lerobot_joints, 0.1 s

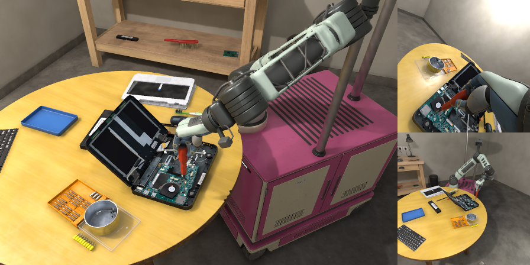R joints 72 -42 95 99 1 60 69, 694 314 943, 7 -10 -99, 78 -61 11, 6, tips 14 33 104, 16 62 108, 5 41 54, -8 32 49, -18 32 45. Camera 917 862 1523, -32 -68 -66, -91 42 0
{"j1.pos": 71.9, "j2.pos": -42.3, "j3.pos": 95.5, "j4.pos": 98.9, "j5.pos": 1.2, "j6.pos": 59.6, "j7.pos": 68.9, "grip.pos": 7, "thumb_x.pos": 14.1, "thumb_y.pos": 33.3, "thumb_z.pos": 103.9, "index_x.pos": 15.9, "index_y.pos": 62.5, "index_z.pos": 107.8, "middle_x.pos": 5.0, "middle_y.pos": 40.7, "middle_z.pos": 53.9, "ring_x.pos": -8.1, "ring_y.pos": 31.8, "ring_z.pos": 49.4, "little_x.pos": -17.6, "little_y.pos": 32.0, "little_z.pos": 45.4}

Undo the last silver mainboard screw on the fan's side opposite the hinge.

{"j1.pos": 69.9, "j2.pos": -39.3, "j3.pos": 95.7, "j4.pos": 101.8, "j5.pos": -0.3, "j6.pos": 53.6, "j7.pos": 64.5, "grip.pos": 0, "thumb_x.pos": 14.8, "thumb_y.pos": 44.8, "thumb_z.pos": 99.5, "index_x.pos": 15.9, "index_y.pos": 49.7, "index_z.pos": 105.8, "middle_x.pos": 5.0, "middle_y.pos": 40.8, "middle_z.pos": 53.9, "ring_x.pos": -8.3, "ring_y.pos": 31.7, "ring_z.pos": 49.7, "little_x.pos": -17.1, "little_y.pos": 32.0, "little_z.pos": 45.4}
